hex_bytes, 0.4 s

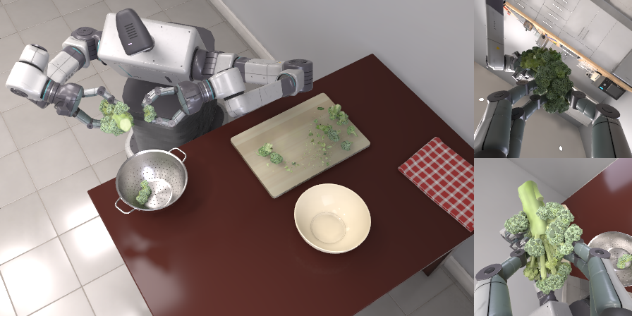R -330 1105 869, 90 42 -14, -43 79 -42, 43, tips 0 -40 145, 12 17 147, -12 22 146. L -220 1091 872, -92 8 -39, 38 50 -78, 23, tips 0 24 144, 12 -25 146, -12 -8 146. Camera 1587, 1 83 55, 100 -2 0

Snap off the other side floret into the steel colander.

800800800800800800C76800800800800800800800800800800800800800800800F09800800800800800800800800800
